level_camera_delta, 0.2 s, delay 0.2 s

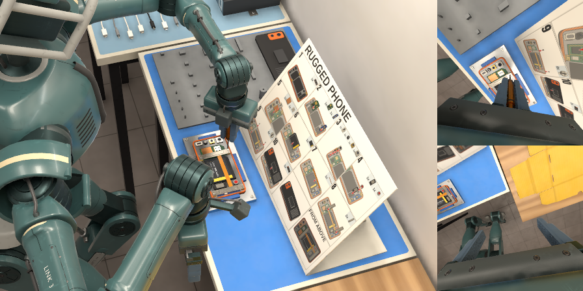R -23 1106 624, 0 100 0, 14 0 -99, 110. L 55 1277 1012, -1 100 0, 90 0 -44, 12. Base. Camera 1360, 2 79 61, 100 -2 0

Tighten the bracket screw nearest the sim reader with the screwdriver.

R500500500 L500504500500442500488
